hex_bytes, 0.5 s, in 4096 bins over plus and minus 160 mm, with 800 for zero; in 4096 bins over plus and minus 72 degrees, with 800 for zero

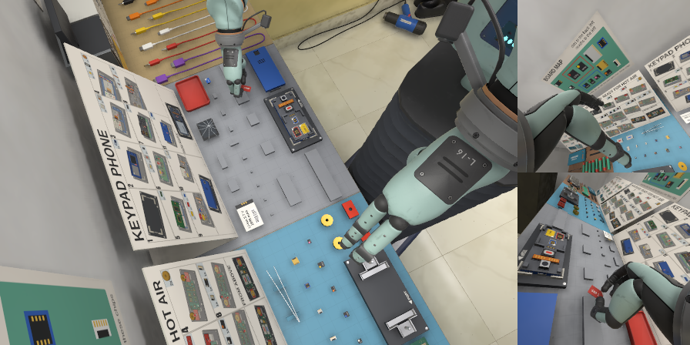R -50 754 493, 17 99 -3, -20 0 -98, 4, tips 15 26 90, 15 50 91, 6 36 60. L 119 336 83, 0 100 0, 71 0 70, 81, tips 13 10 103, 18 -89 104, 3 -90 105. Base. Camera 799, -1 94 34, 100 1 0

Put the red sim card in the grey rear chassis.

9558A683B7D180491CF768008008008017F4803800800800800800800800800800000800800800800800800800800800800800800
